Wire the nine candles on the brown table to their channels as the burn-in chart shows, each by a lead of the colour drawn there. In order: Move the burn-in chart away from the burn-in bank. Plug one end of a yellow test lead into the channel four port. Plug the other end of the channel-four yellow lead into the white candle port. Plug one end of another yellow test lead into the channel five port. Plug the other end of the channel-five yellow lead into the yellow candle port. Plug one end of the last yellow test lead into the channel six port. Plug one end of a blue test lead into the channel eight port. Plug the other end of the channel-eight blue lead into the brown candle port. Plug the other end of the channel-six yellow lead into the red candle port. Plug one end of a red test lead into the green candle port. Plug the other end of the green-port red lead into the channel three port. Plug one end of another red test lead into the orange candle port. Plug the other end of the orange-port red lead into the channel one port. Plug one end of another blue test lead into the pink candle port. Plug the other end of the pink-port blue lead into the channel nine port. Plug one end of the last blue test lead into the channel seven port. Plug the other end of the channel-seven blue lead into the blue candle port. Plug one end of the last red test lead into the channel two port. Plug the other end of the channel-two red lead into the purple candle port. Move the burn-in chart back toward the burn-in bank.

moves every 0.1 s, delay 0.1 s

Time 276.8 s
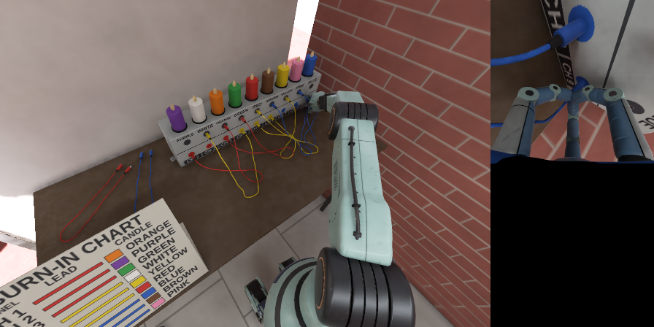C554 R592665468495560580528424559000t500492634i504503631m492506634e572588344 E472554

Rt500517486i483490483m521486478
R500500500t500507492i493495492m511492487
R501500499t500494499i507503500m497500496
R503499496t500489499i513507502m491503498
R505497491t500488500m489504500
R504494486t500493500m492504501
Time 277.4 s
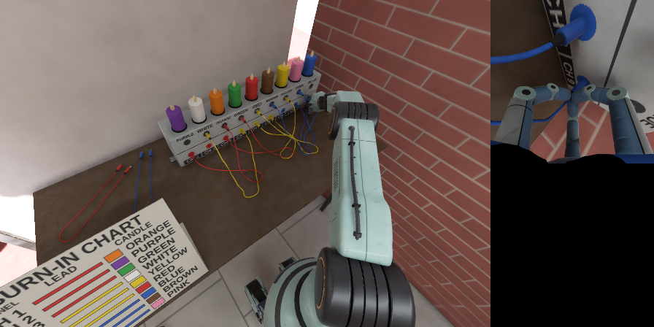C554 R592665467495560580529424559008t500486632i510505630m490506631e573587343 E472554

R503489484499500500500t500498500m497502501
R501482484498501500500
R498473481497501500500t500501500
R494464475497501501500
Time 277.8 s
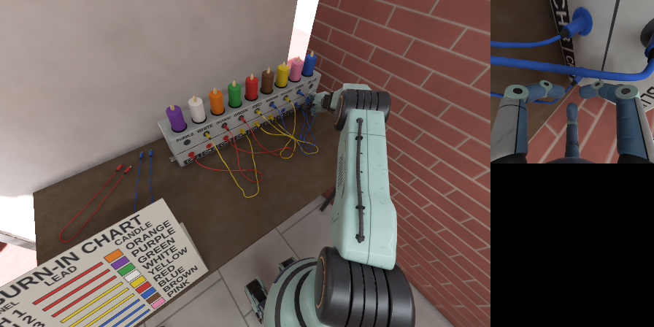C554 R594660461496561579529425559024t500479633i517510633m482510633e572576341 E472554

R491457468497501501500
R487453464496500501500
R483452462
R479452460497499501500
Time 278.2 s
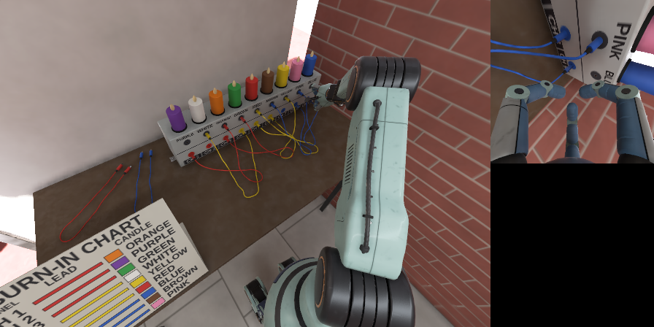C554 R590642448496564577530427562024t500480633i517510633m482510633e569552333 E472554

R475455460
R472458461499498500500
R468460461499497501500
R466462461499497502500
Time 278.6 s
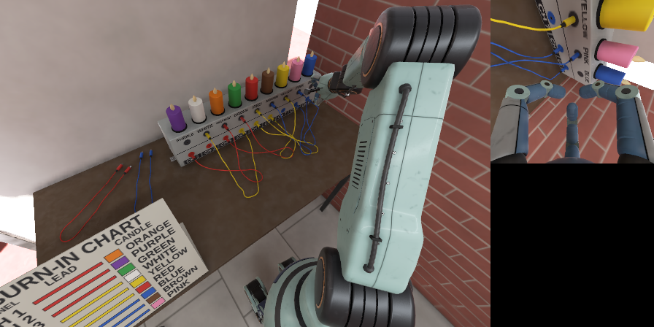C554 R580622431495565576530428563024t500480633i517510633m482510633e561530317 E472554

R463465461499497503500
R460468461498498505500
R457470462497499508500
R454473463495499510500
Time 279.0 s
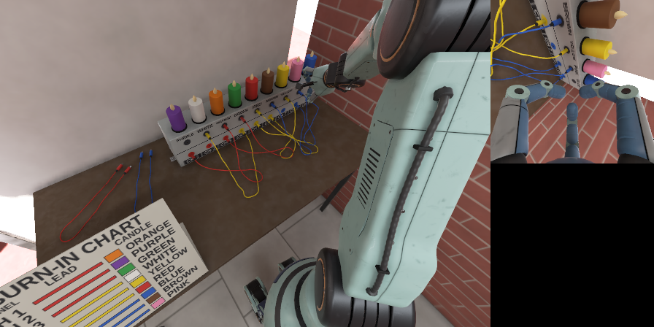C554 R566608416490565575530430564024t500480633i517510633m482510633e552516298 E472554

R452477464493499511500
R450481466491500511500
R447485468490501511500
R445488469488502510500
